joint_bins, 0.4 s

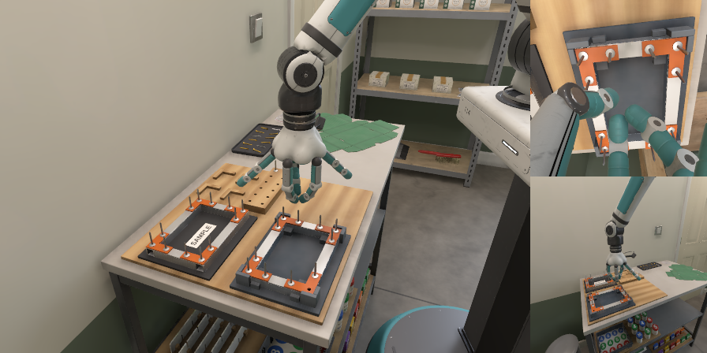R joints -12 30 112 1 38 -87, 542 102 132, 0 1 -100, -13 99 1, 12, tips 0 -14 147, 113 -36 130, 8 11 147, -8 11 147, -113 -37 129. Torso joints 775. Base. Camera 576 779 560, 4 -87 -50, -100 -3 -3

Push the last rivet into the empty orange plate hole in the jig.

166 131 123 128 130 90 19 128 128 128 128 128 128 128 128 128 128 128 128 128 128 128 128 128 128 128
